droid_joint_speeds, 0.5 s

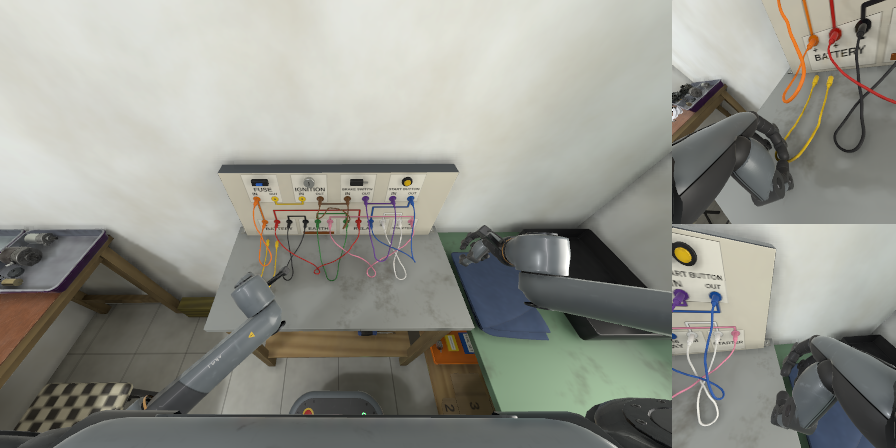R joints 33 107 -76 130 21 -31 126, 480 -353 170, 12 36 -93, 82 -56 -11, 10, tips 18 28 108, 26 66 109, 6 44 75, -13 40 67. L joints -9 34 -38 114 -14 -82 101, 433 232 23, 7 -14 -99, -62 -78 7, 0, tips 18 -38 107, 24 -52 108, 6 -45 64, -14 -43 57. Torso joints 747. Base. Head 0 49. Camera 129 0 699, 66 0 -75, 0 -100 0

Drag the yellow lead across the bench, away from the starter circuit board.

[0.01, -0.01, 0.00, -0.01, 0.02, 0.00, -0.01, 0.89, 0.000, 0.000, 0.000, 0.000, 0.000, 0.000, 0.000, 0.000, 0.000, 0.000, 0.000, 0.000, -0.42, 0.79, 0.41, 0.76, 0.85, 0.81, -0.64, 1.00, 0.000, 0.000, 0.001, 0.000, 0.001, 0.001, 0.000, 0.002, 0.002, 0.000, 0.002, 0.004, -0.001, 0.000, 0.000, 0.000, 0.00, 0.00]
